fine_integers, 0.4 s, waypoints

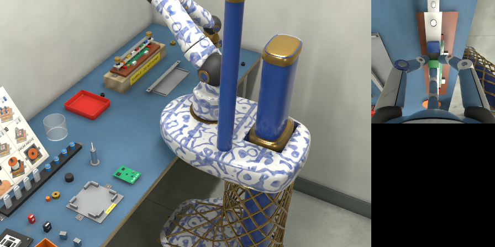R 229 -328 59, 1 -3 -100, -85 52 -2, 20, tips 0 -18 147, 18 10 147, -14 8 146. Base. Camera -530 1265 1275, 37 -67 -64, -87 -48 0
22936,-32764,5850,15292,-27336,510,2046,0,-1813,14715,1766,1028,14662,-1381,833,14599,0,0,0

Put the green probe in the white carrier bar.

22937,-32774,5849,15290,-27332,513,2591,0,-2063,14726,2075,1138,14691,-1625,954,14602,15,15,1
